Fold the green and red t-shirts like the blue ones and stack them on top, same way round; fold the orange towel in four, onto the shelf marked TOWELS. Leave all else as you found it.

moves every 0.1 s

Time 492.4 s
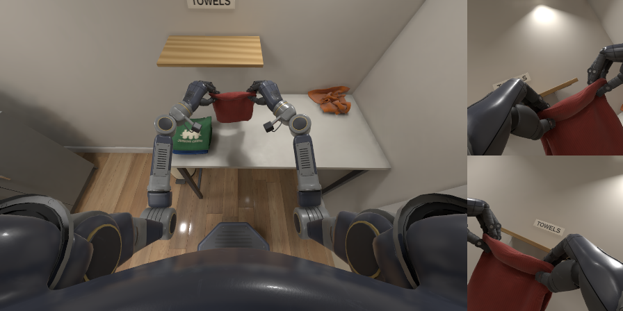C560 R515603379444555562479418554002t517538625i518557627m503554626r488547622l473549609e562628264 L480603378556554563481582446004t516466625i521447626m503448627r487453622l472451609e445629262 E500560

B519565500
B518562500
B517558501
B516554501
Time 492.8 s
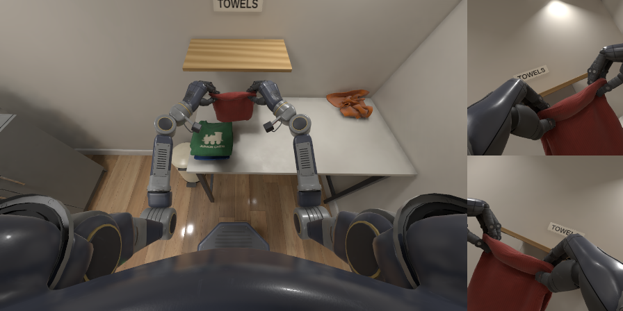C560 R515603379444555562479418554002t517538625i518557627m503554626r488547622l473549609e562628264 L480603378556554563481582446004t516466625i521447626m503448627r487453622l472451609e445629262 E500560

B514549500
B513544500
B511538500
B510532500
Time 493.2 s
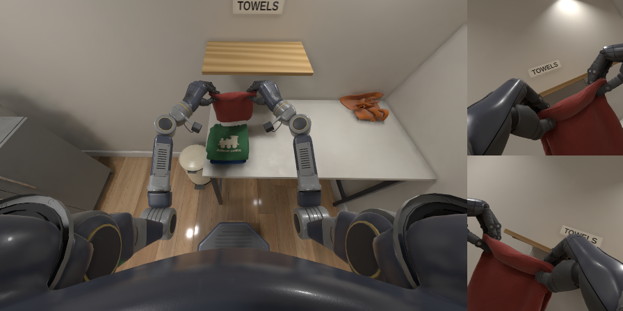C560 R515603379444555562479418554002t517538625i518557627m503554626r488547622l473549609e559628265 L480603378556554563481582446004t516466625i521447626m503448627r487453622l472451609e442629263 E500560

B507525500
B505518500
B503511500
hold
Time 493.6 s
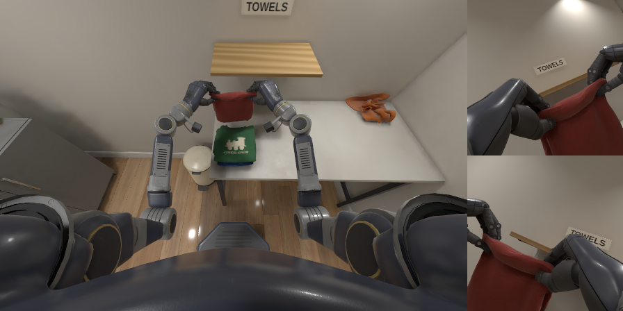C560 R515603379444555562479418554002t517538625i518557627m503554626r488547622l473549609e560628264 L481603378556554563481582446004t516466625i521447626m503448627r487453622l472451609e443629263 E500560

hold
hold
hold
hold
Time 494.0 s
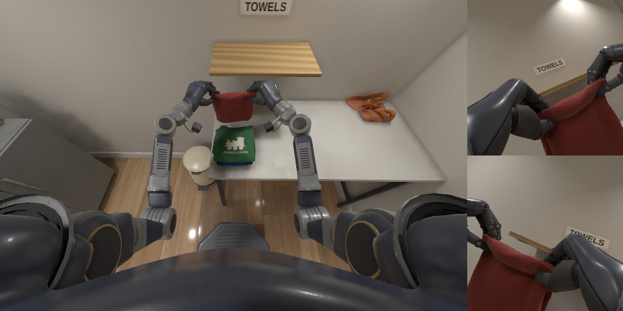C560 R515603379444555562480418554002t517538625i518557627m503554626r488547622l473549609e558628265 L480603378556554563481582446004t516466625i521447626m503448627r487453622l472451609e441629263 E500560

hold
hold
hold
hold
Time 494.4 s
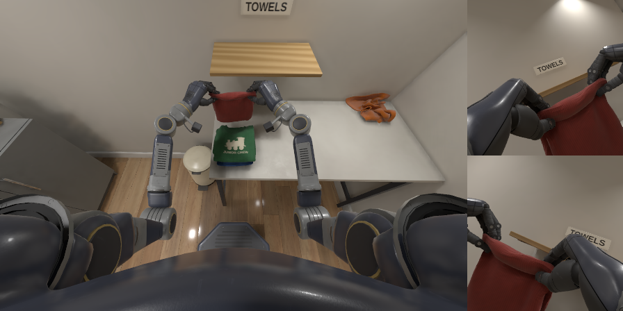C560 R515603379444555562479418554002t517538625i518557627m503554626r488547622l473549609e558628265 L480603378556554563481582446004t516466625i521447626m503448627r487453622l472451609e442629263 E500560

hold
R501502501 L501502501
R502506504 L501505503
R503509507 L502509506
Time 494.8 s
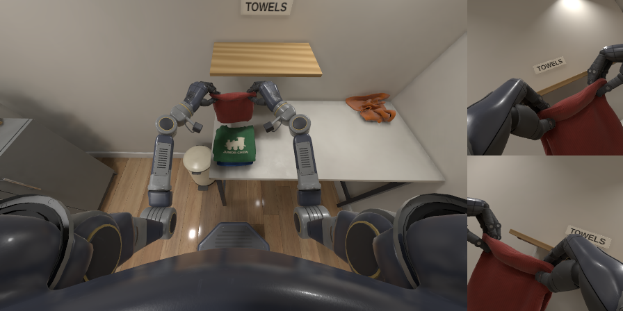C560 R515605381444555562479418554002t517538625i518557627m503554626r488547622l473549609e559628265 L481605380556554563481582446004t516466625i521447626m503448627r487453622l472451609e442629264 E500560

R503511508 L503511509
R503513509 L504513509
R504513509 L503513509
R503510507 L502510507
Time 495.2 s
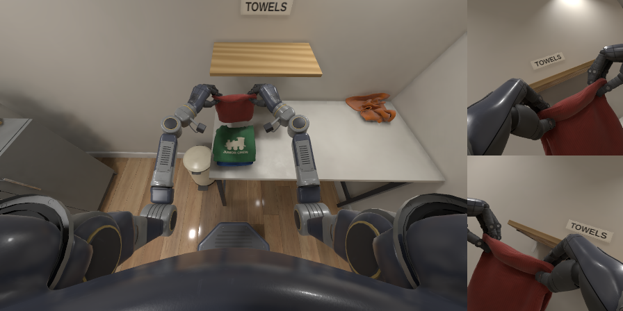C560 R517610385444555562479418554002t517538625i518557627m503554626r488547622l473549609e559628267 L482611384556554563481582446004t516466625i521447626m503448627r487453622l472451609e442628266 E500560

R502507505 L502506504
L501503501
R501500499
R500501498 L500501498
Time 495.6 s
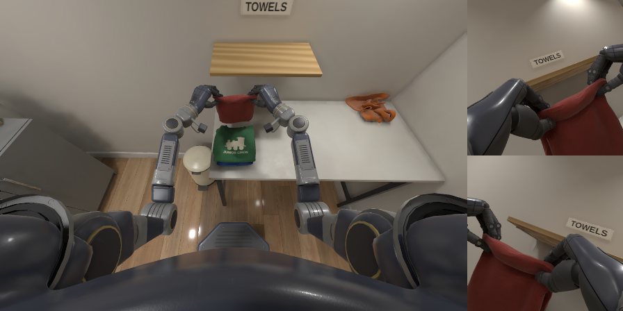C560 R517612386444555562479418554002t517538625i518557627m503554626r488547622l473549609e559627268 L482612385556554563481582446004t516466625i521447626m503448627r487453622l472451609e442628266 E500560

R500504497 L500503497
R500508494 L499508494
R500511491 L499512492
R500514489 L500514489
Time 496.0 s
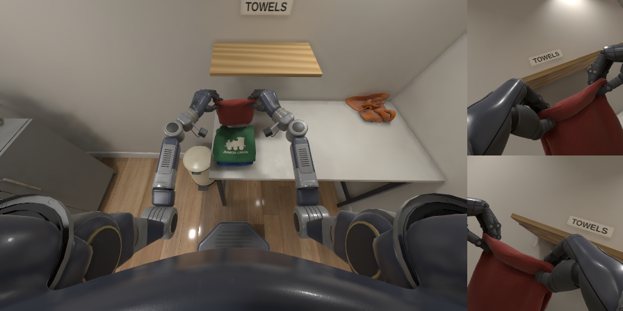C560 R517616383444555562480418554002t517538625i518557627m503554626r488547622l473549609e558628265 L482616383556554563481582446004t516466625i521447626m503448627r487453622l472451609e442629264 E500560

R500515487499501500500 L500514487499500500500
R499515485 L500514485499499501500
R500514485499501499500 L500514484499499501500
R500514484 L501514484
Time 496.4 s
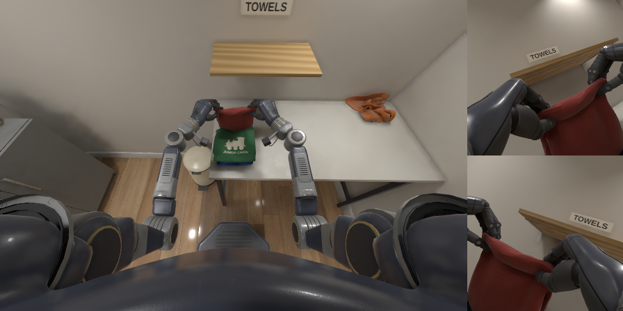C560 R517622378445556562480419555002t517538625i518557627m503554626r488547622l473549609e556630258 L482622378554556563481581445004t516466625i521447626m503448627r487453622l472451609e444630257 E500560

R500513484499501499500 L500514484499500501500
R500513483 L500514483
R501513483499501500500 L500513483499499501500
R501513483499501500500 L500513483
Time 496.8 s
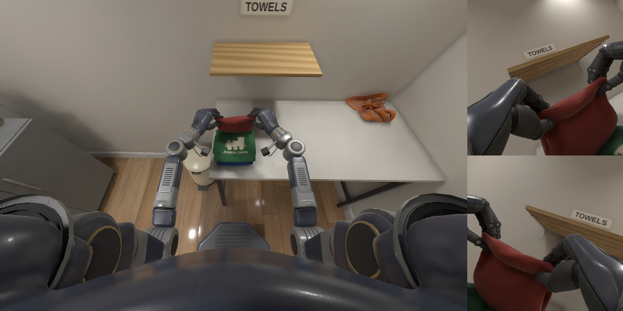C560 R517629371446557562480420557002t517537625i518557627m503554626r488547622l473549609e554631250 L483629370553557562480580443004t516466625i521447626m503448627r487453622l472451609e445631249 E500560

R500513483499501500500 L500513483499499501500
R500514483499501499500 L500513483
R500513483499501499500 L500513483499500501500
R500513483 L500514483499500501500
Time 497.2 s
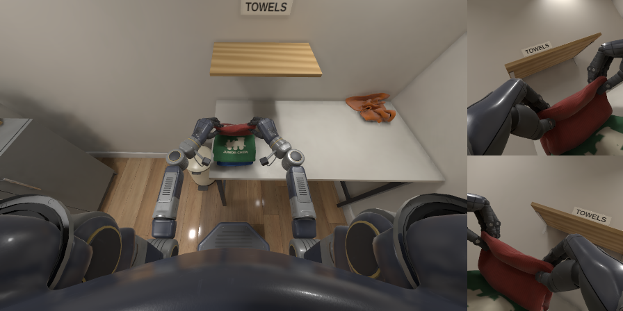C560 R517635364448559562480421558002t517537625i518557627m503554626r488547622l473549609e552631243 L483635363552559562479579442004t516466625i521447626m503448627r487453622l472451609e446631242 E500560

R499514484499501500500 L500514484499499500500
R499514484499501499500 L500514484499499500500
R500514484499501499500 L500513484499499501500
R500514483 L500513483499499501500
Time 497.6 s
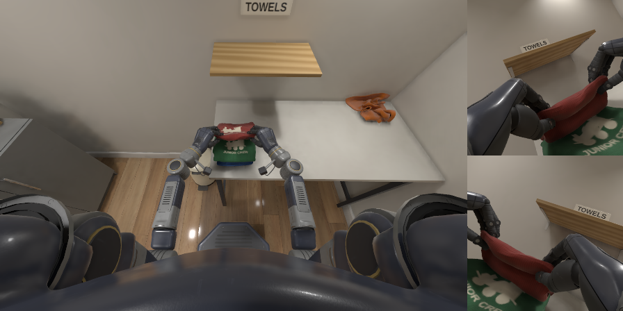C560 R517642357449560562480422559002t517537625i518557627m503554626r488547622l473549609e550631235 L483641356550560562480578440004t516466625i521447626m503448627r487453622l472451609e447631235 E500560

R500513483499501500500 L500513483499499501500
R500513483498501499500 L500513483
R500512483 L500513483499499500500
R500511483499500499500 L500512482498499501500
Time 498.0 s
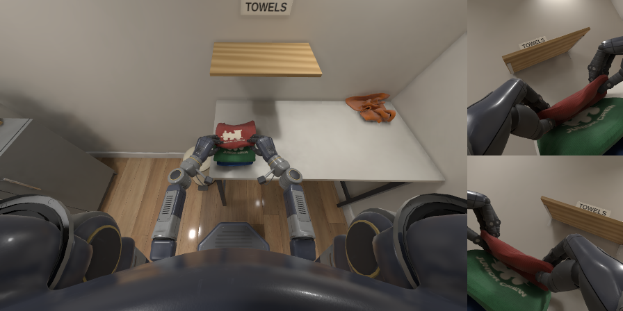C560 R517647350450562561480423561002t517537625i518557627m503554626r488547622l473549609e548629229 L483647349549562562480577439004t516466625i521447626m503448627r487453622l472451609e449629228 E500560

R500510482498501499500 L500510482498500501500
R500509483 L500509483498500501500
R500507485498500500500 L500507485498500500500
R500505489 L500505489
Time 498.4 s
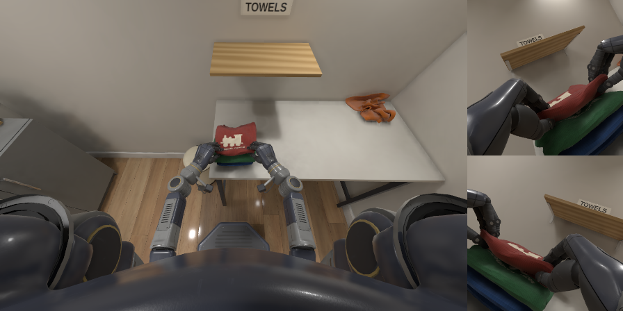C560 R517651343451564560480425563002t517537625i518557627m503554626r488547622l473549609e546627223 L483651343548564560480575437004t516467625i521447626m503448627r487453622l472451609e450628222 E500560

R500503493 L499503493499500500500
R500501497499500499500
hold
R500500499500500500500
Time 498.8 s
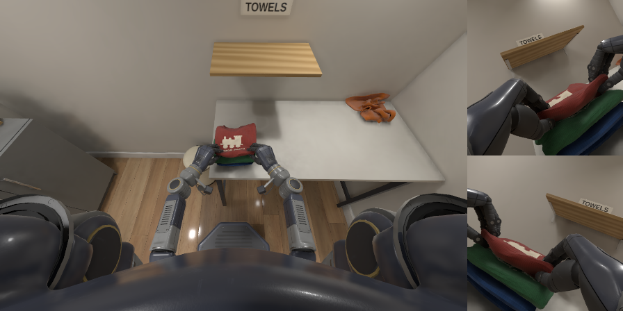C560 R517652342452564559479426564002t517537625i518557627m503554626r488547622l473549609e545627221 L483652342548564560480574436004t516467625i521447626m503448627r487453622l472451609e450627220 E500560

hold
hold
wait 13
R500499498t502528487i502480492m501492495r500499499l499502501 L500499498t502470488i498519492m502509495r500499500l500499500
R500498498t500514494i502492496m501501498r499508500l499507501 L500498497t501484494i499506497m501499497r500492500l499495500
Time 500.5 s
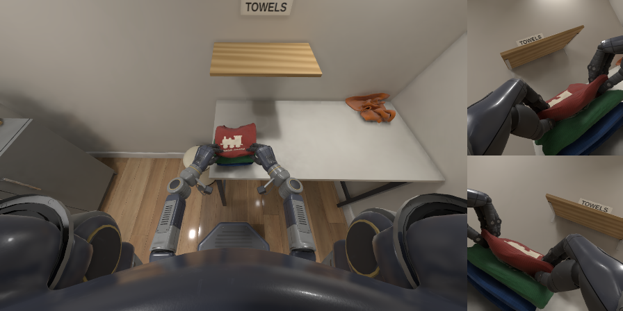C560 R517652342451564559479426563003t519537625i523556627m503554626r488547622l472550609e545627221 L483651341548564560480574436004t516467625i521447626m504448627r487452622l472451609e450627220 E500560

R500497497t498495498i501506498m501511499r499518500l498515501 L500498497t500501498i500490500m500487499r499482500l498482501
R500497497t496488499i497514499m501513499r499520500l500521500 L500498497t499509500i500485499m500486500r499481500l500480500
R500497497t497485500i498513499m501514500r501515500l501516499 L500497497t499512500i500484498m500485499r501486500
R500498497t498487500i499510499m500508500r501508500l502508499 L500497497t499511500i500488498m500491499r501492499
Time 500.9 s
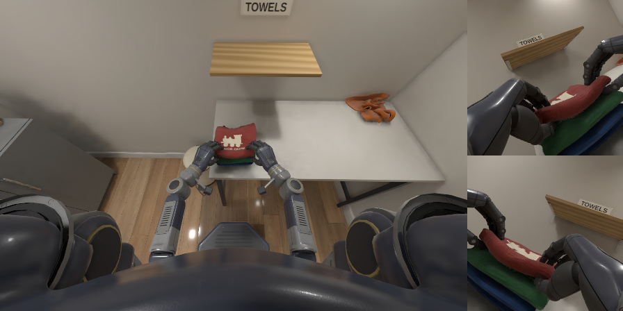C560 R517651341451564559479426564028t515525624i521569626m504569625r487568622l472570609e545627221 L483651341548564560480574436028t515474624i521431625m504432626r487433622l472431610e450627219 E500560

R500498497t499495500i500502499m500503500l501503500 L500498497t500504500i500496499m500497499l501496500
R500498497t500500501i500499500l500501500 L500498497i500501500
R501498496t500502501m500499500 L500498496i500503501
R501499494 L499499494t500499500
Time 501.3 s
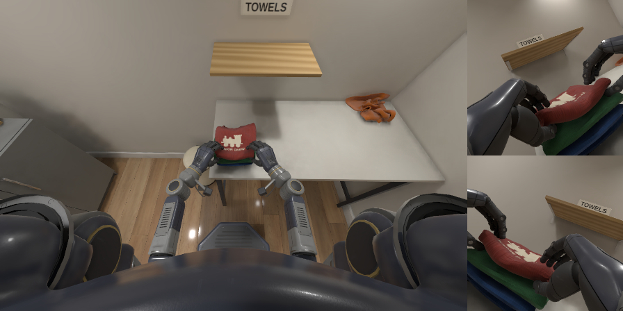C560 R517650340451564559479426564031t515523625i521570625m504570625r488570622l472572609e545626219 L483650339548564559479574436031t515476624i521430625m504430625r487430621l473428610e450626218 E500560

R503499490 L497499490
R504498485 L495499485
R506498483 L494498483
R508498482 L492497482
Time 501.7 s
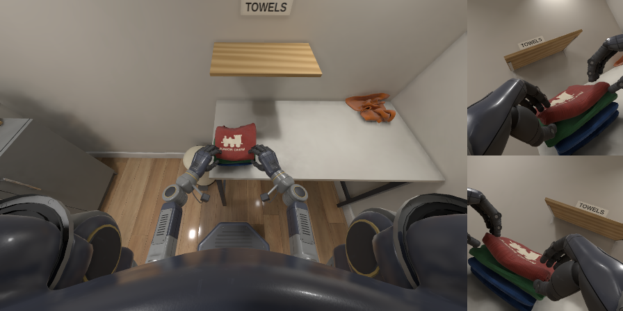C560 R520650334452564559479426563030t515524625i521569625m504569625r488570622l472572609e543624215 L480650333548564560480574436030t515476624i521431626m504430625r487430621l473428610e452624213 E500560

R510496482 L490496482
R512494482 L488494482
R513491484 L487492484
R512490487 L487490487
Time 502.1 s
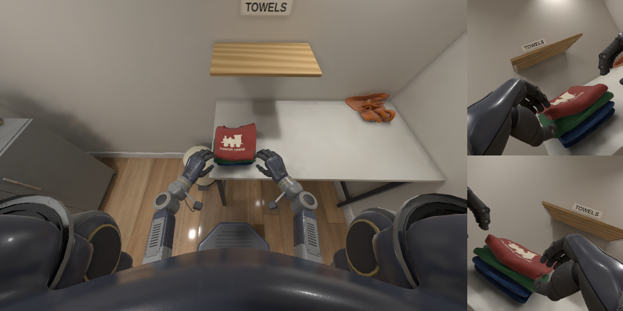C560 R525647327452564560479426563030t515524625i521569625m504569625r488570622l472572609e540621210 L475647326548564560480574436030t515476624i521431626m504431625r487430621l473428610e454621207 E500560

R511490492498500499500 L489489492498500501500
R509490497496500498500 L491489497496500503500
R508489500495501497500 L492490500495499503500
R508489501494501497500 L492490501494499503500
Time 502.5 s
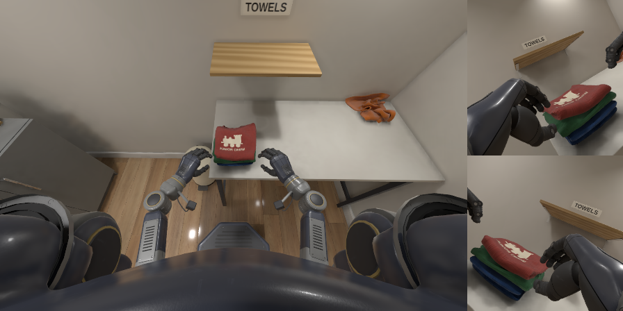C560 R529643326454569556477430568030t515524625i521569625m504569625r488570622l472572609e541620208 L471643325545569556478570432030t515476624i521431626m504431625r487430621l473428610e453620205 E500560

R508489500494501497500 L492489501494499504500
R508489500494501496500 L493489500494499504500
R507489500494501496500 L493489500494499503500
R507489500494501497500 L493489500495499503500
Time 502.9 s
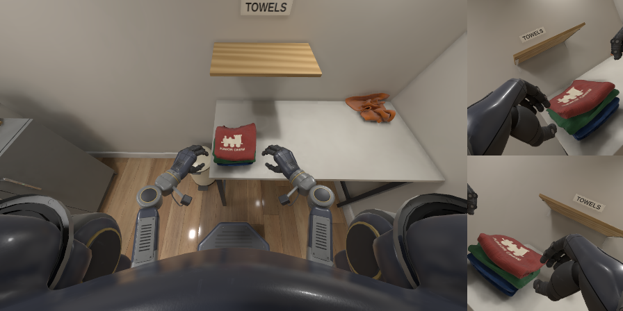C560 R532638326459576550475438575030t515524625i521569625m504569625r488570622l472572609e542621209 L468638325541577550475562425030t515476624i521431626m504431625r487430621l473428610e451620206 E500560

R506489500494501497500 L494488500495499504500
R506489500494501496500 L494488500494499504500
R506488500495501496500 L495489500494499503500
R505488500494501497500 L495489501494499503500
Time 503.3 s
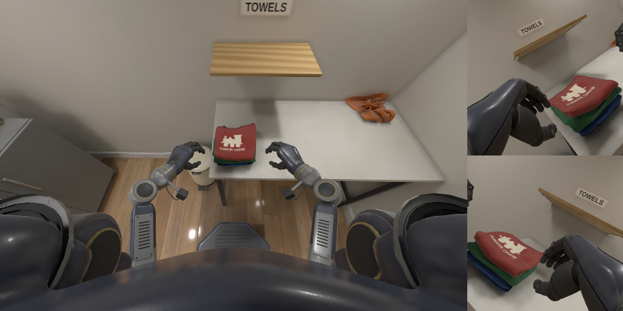C560 R535634326464583543473446580030t515524625i521569625m504569625r488570622l472572609e543622212 L465633325536583543473554420030t515476624i521431626m504431625r487430621l473428610e451622209 E500560

R504488501494501497500 L496488501494499504500
R503489501494501496500 L497488500494499504500
R502489500495501497500 L498489500494499503500
R502490499496501497500 L498491500495499503500
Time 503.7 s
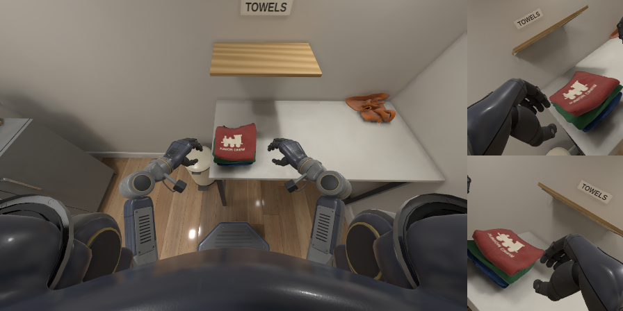C560 R537630326468587537472454584030t515524625i521569625m504569625r488570622l472572609e545625217 L463629325531587537472546416030t515476624i521431626m504431625r487430621l473428610e451625215 E500560

R501493499497501498500 L499493499497499502500
R500496500498501499500 L500495499
R500498499 L500498499499500500500
hold
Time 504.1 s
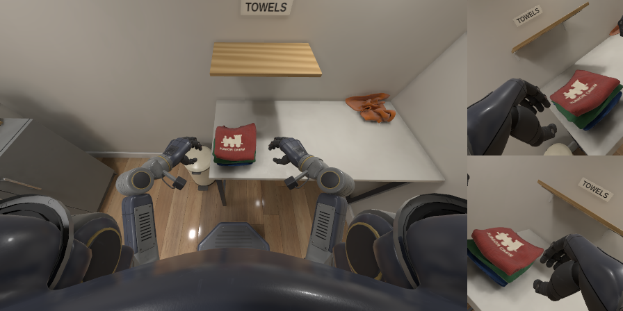C560 R537628326471589535472457586030t515524625i521569625m504569625r488570622l472572609e545626219 L463627325529589534472542414030t515476624i521431626m504431625r487430621l473428610e450626218 E500560

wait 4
R499500499 L499500500
hold
hold
hold
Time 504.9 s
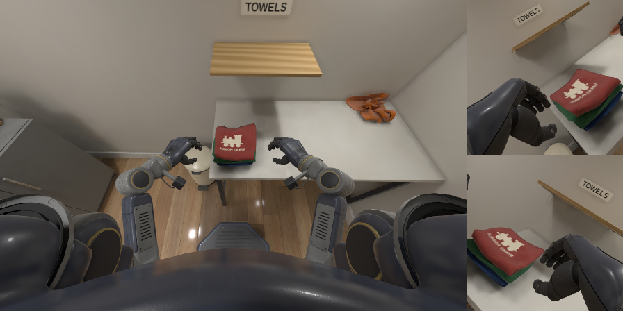C560 R537628326470589535472457586030t515524625i521569625m504569625r488570622l472572609e545626219 L463628325529589534472542414030t515476624i521431626m504431625r487430621l473428610e450626218 E500560

B501499500
B502494500
B503486500
R502500500 B505477500
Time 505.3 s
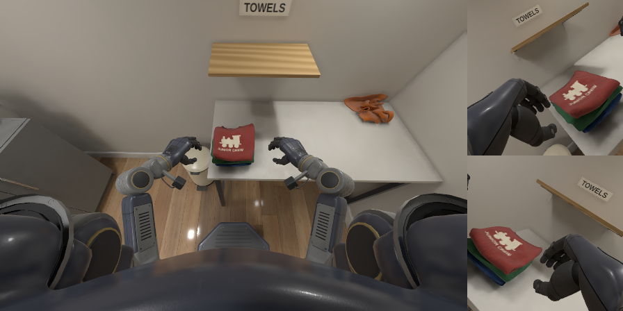C560 R537628326471589535472457586030t515524625i521569625m504569625r488570622l472572609e546626219 L463628325530589534472542414030t515476624i521431626m504431625r487430621l473428610e451626218 E500560

B507469500
B509462500
B510456500
B511451500
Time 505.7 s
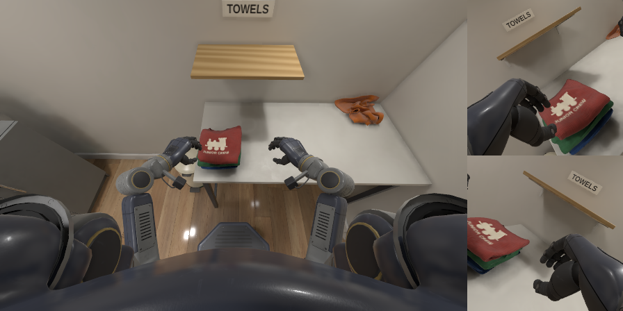C560 R537628326471589535472457586030t515524625i521569625m504569625r488570622l472572609e543626219 L463628325530589534472542414030t515476624i521431626m504431625r487430621l473428610e448626217 E500560

B512446500
L501499499 B513441500
B514437499
B515434499
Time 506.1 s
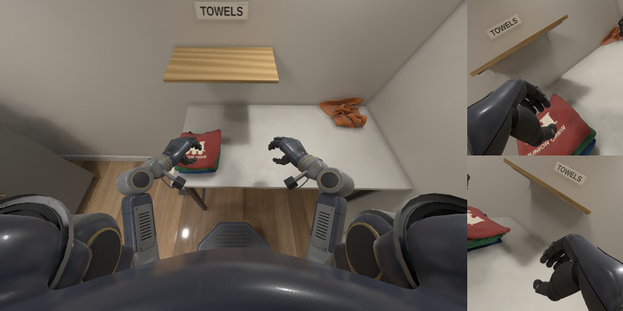C560 R537628326471589535472457586030t515524625i521569625m504569625r488570622l472572609e542626218 L463628325530589534472542414030t515476624i521431626m504431625r487430621l473428610e447626217 E500560

B516432500
B516431500
B516432500
B516432500
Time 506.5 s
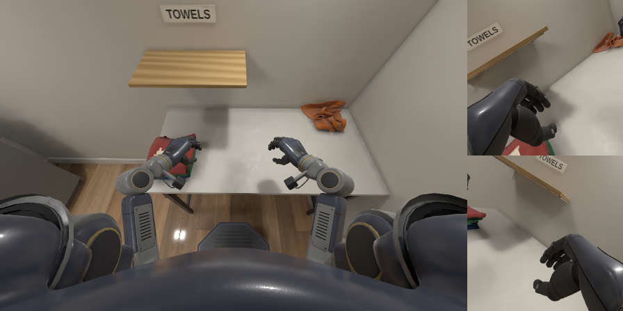C560 R537628326470589535472457586030t515524625i521569625m504569625r488570622l472572609e541626218 L463628325529589534472542414030t515476624i521431626m504431625r487430621l473428610e446626217 E500560

B515433500
B514436500
B514440499
B513443499
